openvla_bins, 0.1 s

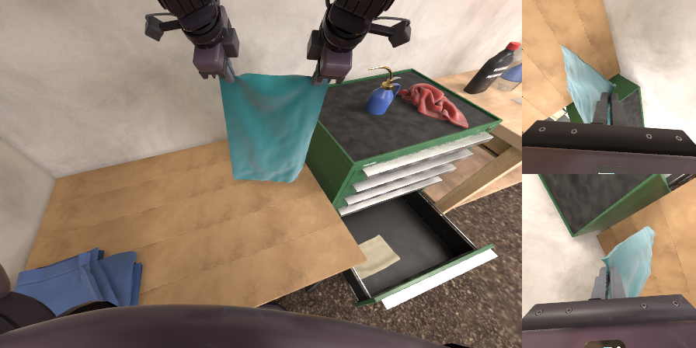R 128 -216 455, -3 11 99, -8 99 -11, 4. L -74 -229 467, 15 12 98, 8 -99 11, 4. Base. Head 6 52. Camera 1452, 0 -62 -79

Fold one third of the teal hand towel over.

128 132 130 128 128 128 5 128 132 131 126 128 128 0 128 128 128 128 128
